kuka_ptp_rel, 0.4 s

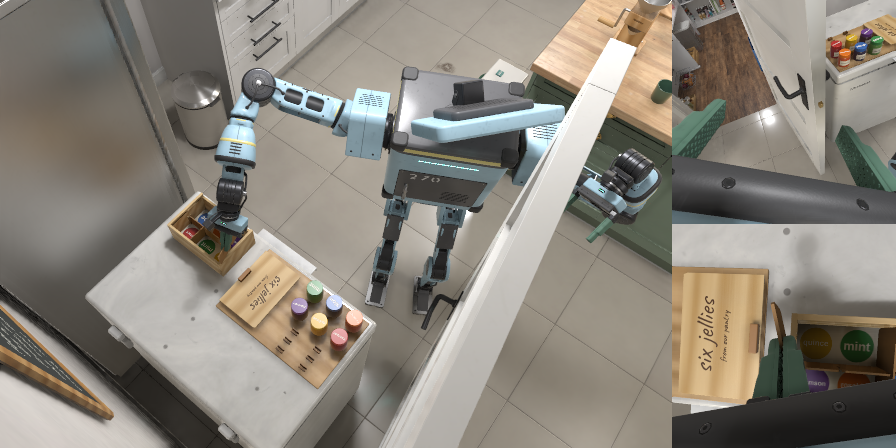R joints 36 109 -47 105 -86 40 19, 373 -618 1010, 41 -9 -91, -22 -98 0, 2. L joints 22 62 59 141 -65 95 -15, 268 338 1285, 67 -55 -50, -74 -54 -39, 110. Torso joints 496. Base. Camera 1090 -185 2589, -48 -6 -88, -17 98 2

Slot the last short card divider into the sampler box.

R: PTP_REL {A1 0.14, A2 5.18, A3 -7.82, A4 -3.08, A5 2.64, A6 -5.28, A7 7.19}
R: GRIP(0.0)
